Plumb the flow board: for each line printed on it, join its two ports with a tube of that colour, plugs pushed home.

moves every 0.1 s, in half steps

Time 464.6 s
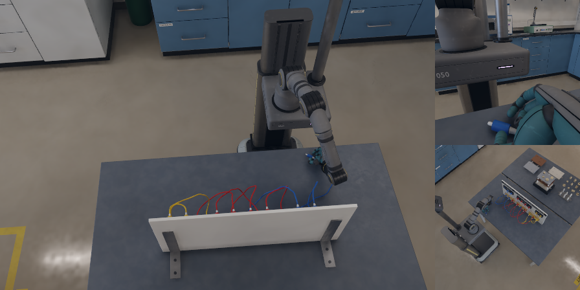C557 R594891483438568538552500585014t514521590i514558591m505536562e584808492

R498516500
hold
hold
Rt500502500i500497500
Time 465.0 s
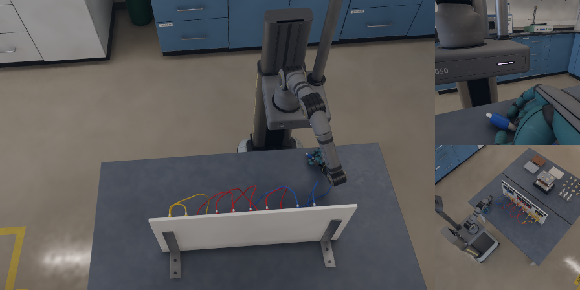C557 R594893483438568538552500585014t514521590i514558591m505536562e584809491

Rt501504500i501495500
Rt501504500
Rt501504500i501495500
Ri500495500
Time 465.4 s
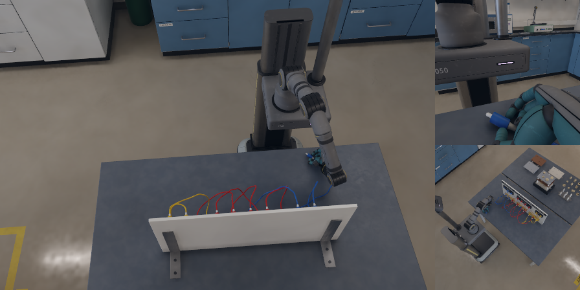C557 R594893483438568538552500585007t515525590i515553591m505536562e584809491

Rt500502500i500495500
Ri501495500
Rt500501499i501497498
Rt501508496i502491495m500500498
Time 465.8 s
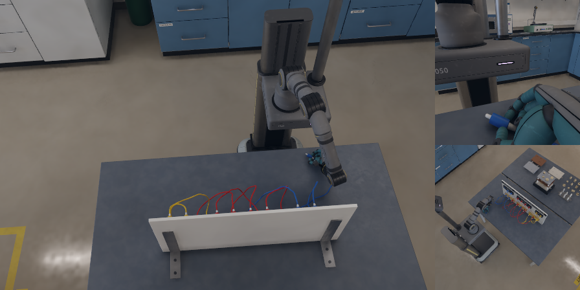C557 R594893483438568538552500585004t515525590i516549592m505536562e584809491

Rt501514493i502486492m500500497
R498498500t502515493i503486492
R500484500t502515493m500500497
R500468500t502516492i502486491
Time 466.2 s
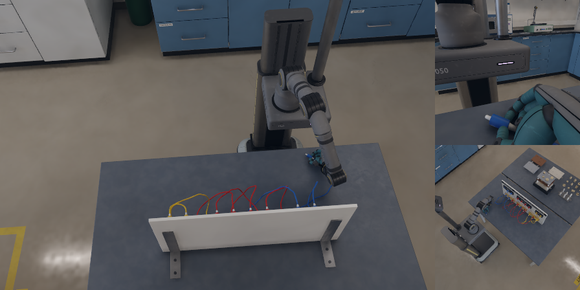C557 R594893483438568538552500585003t515527590i515547591m505537559e584809491

R500440500m500500497
R498414500
R498398502
R498390500m500500498
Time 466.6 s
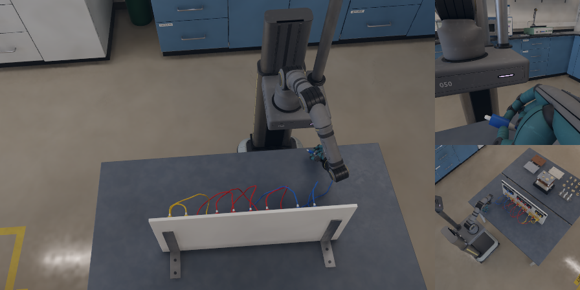C557 R594881483438569538552500585002t514527590i516547592m505537556e583802495

R498388500
R498394500
R498422500m500501498
hold
